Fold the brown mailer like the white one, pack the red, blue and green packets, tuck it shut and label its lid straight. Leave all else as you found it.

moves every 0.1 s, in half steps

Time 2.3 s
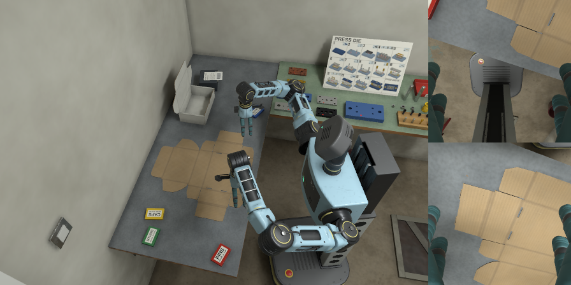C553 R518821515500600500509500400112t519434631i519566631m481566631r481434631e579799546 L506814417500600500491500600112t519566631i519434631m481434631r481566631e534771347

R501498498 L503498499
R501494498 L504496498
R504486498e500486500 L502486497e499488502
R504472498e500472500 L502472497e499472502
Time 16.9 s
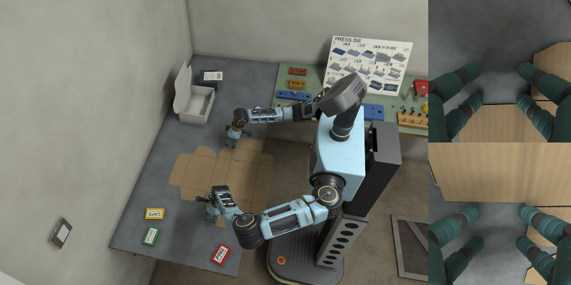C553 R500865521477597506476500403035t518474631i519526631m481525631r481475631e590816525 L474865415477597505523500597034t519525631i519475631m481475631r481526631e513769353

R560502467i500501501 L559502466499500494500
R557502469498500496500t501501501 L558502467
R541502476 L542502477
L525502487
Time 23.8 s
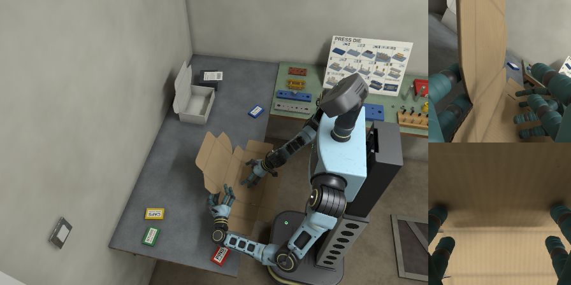C553 R520863466443581514476499403099t518441631i519557631m481558631r481442632e607825511 L488842433502495600584446495059t519538631i519462631m481461631r481538631e551817349

R501520503503498511500t502502500 L543488491498508548500m500506499
R501520503503500511500i500503500 L545492492496508549500i500503500
R501520503503500511500t502502500 L545494492496506549500
R501520503504500509500i500504500 L546496491496506549500e528494470
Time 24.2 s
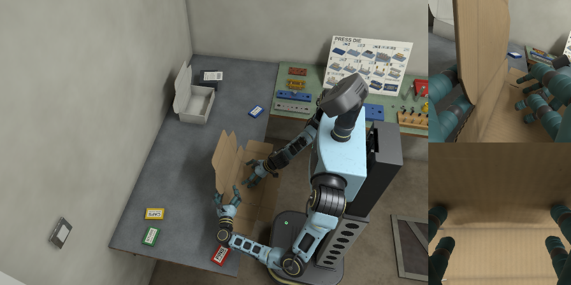C553 R521863466438577514476499403100t518441631i519557631m481558631r481442632e609824512 L494840431507498600595469493058t519538631i519464631m481462631r481538631e555817345

R501520503504500509500 L546500491496506549500i500501501e531494470
R499520502504500509500 L544504490496504549500m500504500e532494471
R499520502504500509500i500503499 L544508490496502549500
R498520503505500508500t503502501 L543512491494502548500i500501500
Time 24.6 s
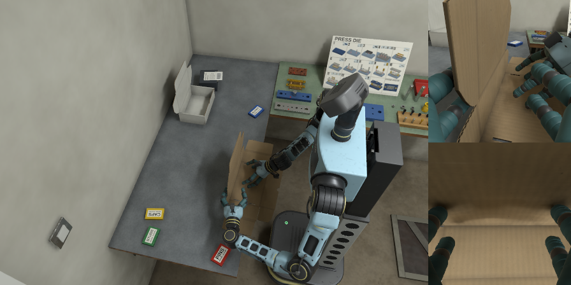C553 R521863466433573515477499403100t518442630i519558631m481558631r481442632e611824512 L503841429508504600600501492058t519538631i519464631m481462631r481538631e561817340

R498520503503500507500 L543514491494500548500i500500499
R498520503501500506500 L540516492494498548500
R498520503501500506500i500503500 L540520492494496548500i500499500
L537522493494496548500m500503501
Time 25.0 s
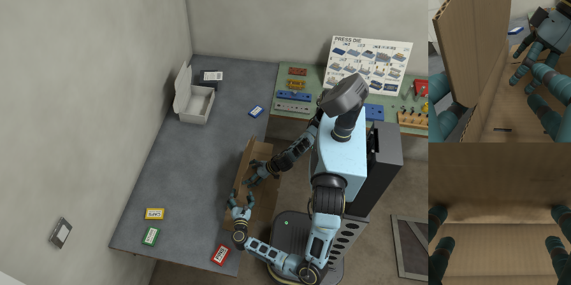C553 R521863466431570516477500403100t519442631i519558631m481558631r481442632e612824512 L510844428505510599595529493059t519538631i519463631m481462631r481538631e569816336

R498520503501500503500 L537526493494496548500
R496520502501500503500t502502502 L535528493495494546500
L535532493495492546500m500504500
Ri500504499 L532534494495490546500
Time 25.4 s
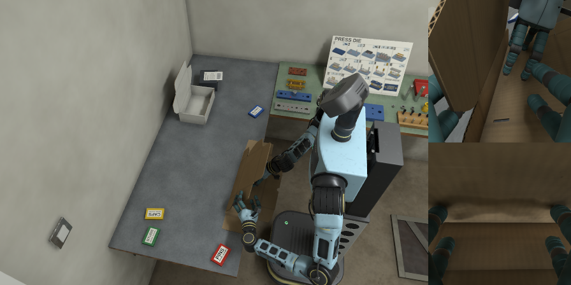C553 R521862466430569517476500403100t518441632i519557631m481558631r481442632e612824512 L516849426497513599584554495060t519538631i519462631m481462632r481538631e578816335

R495522504 L529534495495490546500
Rt501503501i500496501m500495501r500505501 L526534495496492545500
Rt500509501i500486502m500486502r500514502 L520526494498494534500
Rt500514502i500477502m500478502r500522502 L508512491499498513500m500503499e515496498
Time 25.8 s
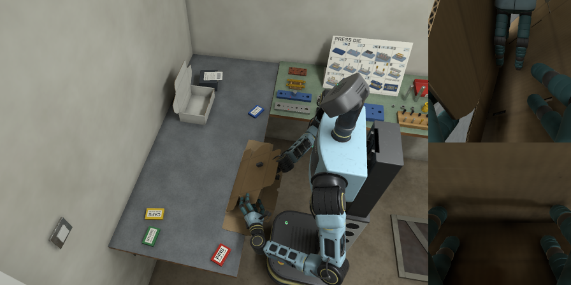C553 R521863466430569517476499403099t517441631i519556631m481550633r481450633e612824512 L521853425490513599569572498061t519538631i519460631m481462632r481538631e587817337

Ri500479502 L494494482501504491500i500501500e490490482
Rt502511501i500485502m500494500r500505500 L482476468502508473500e470484469
R496520507t502507501i500489502m500505500r500494500 L475468454505510465500e463480465
Rt502505501i500492502m500510499r500489499 L474470439507510466500
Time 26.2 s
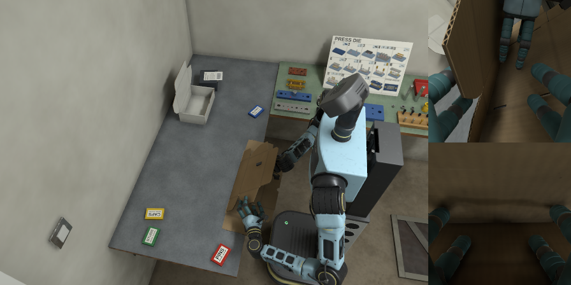C553 R521863466429569516477499403096t517444631i519556631m481540634r481460634e612824513 L519850420494513599576565496060t519538631i519462631m481463631r481538631e584814333

Rt502503501i500494502m500511499r500489499 L478476430509510470500
Rt502502501i500496502m500509499r500491499 L479480419509510477500m500499500
Rt502501501i500497501m500507499r500493499 L484486431508508484500m500498500
Ri500498501m500505499r500495499 L489492458
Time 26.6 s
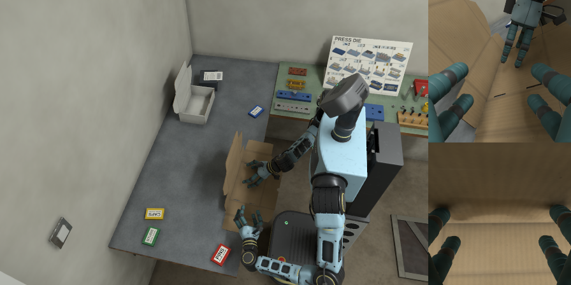C553 R521863466429569516476499403097t517444631i519556631m481552632r481448633e612824513 L516846406502508600585552494060t519538631i519462631m481464631r481538631e581811329

Rt502500500m500504499 Lm500498500
Ri500499500r500497499
Rm500502499
hold
Ri500500501m500502500r500499500
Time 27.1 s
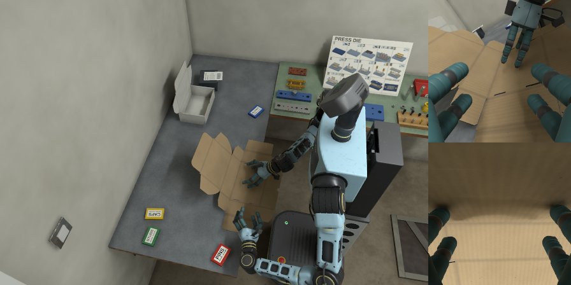C553 R521863466429569516476499403097t517444631i519557631m481555631r481445632e612824513 L516846405503508600585552494060t519538631i519462631m481462631r481538631e580811328

Rt502499500
Rr500499500 L496502502
L493504503
hold
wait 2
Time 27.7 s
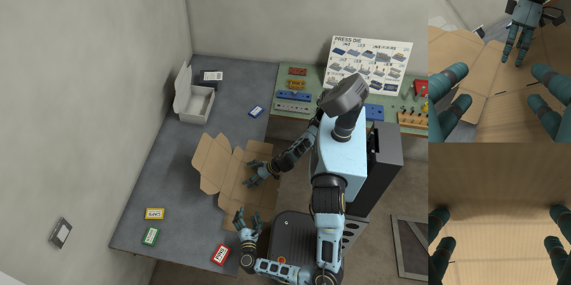C553 R521863466429569516477498403097t517444631i519557631m481557632r481443632e612824513 L515846405502508600585552494060t519538631i519462631m481462631r481538631e580811328

R493520507499500483500 L480504506500502514500t500503500i500498500m500497500r500502500
R490522508496500469500 L463506510501504529500t500510500i500490500m500490500r500510500
R488522509493500458500 L449506513501504540500
R489524507491500454500 L446506516500504545500
